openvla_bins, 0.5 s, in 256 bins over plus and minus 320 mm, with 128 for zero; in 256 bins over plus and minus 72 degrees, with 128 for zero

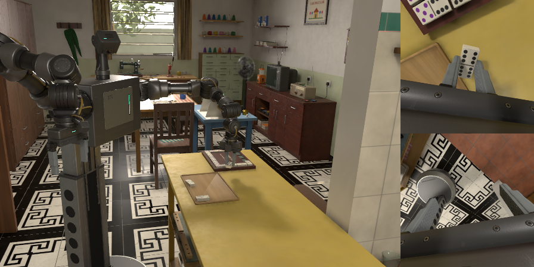R -395 93 1064, -2 96 28, -41 25 -88, 110. L 158 157 1857, -2 96 27, 92 12 -37, 26. Base. Camera 734, 2 -96 -28

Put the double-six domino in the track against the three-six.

128 128 128 128 128 128 255 140 114 177 129 103 121 1 128 128 128
